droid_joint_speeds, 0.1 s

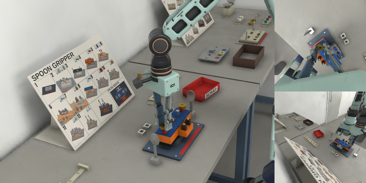R joints -15 18 4 114 -1 48 142, 433 132 114, 0 0 -100, 84 -54 0, 25. Torso joints 293. Base. Camera 122 1139 814, 32 -82 -48, -94 -32 -8

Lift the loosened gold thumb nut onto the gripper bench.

[0.26, 0.01, 0.32, 0.00, -0.15, 0.01, -1.84, 0.89, 0.000, 0.000, 0.000, 0.00]
